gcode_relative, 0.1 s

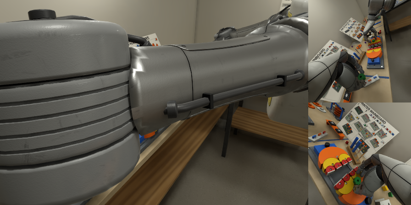R 544 -54 83, 0 -1 -100, 93 36 -1, 34, tips 14 25 134, 26 76 135, 7 76 135, -11 43 71. L 519 271 184, 0 0 -100, -58 81 0, 16, tips 16 -34 134, 26 -65 136, 6 -66 135, -11 -47 60. Base. Camera 98 682 533, 47 -76 -45, -85 -53 0

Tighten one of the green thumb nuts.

T1 G91 G1 X-0.7 Y-0.4 Z-0.3 A-0.1 B0.1 C10.9 S34.1
T2 G91 G1 X-0.1 Y-0.3 Z0.1 A0.0 B0.0 C0.0 S1.0
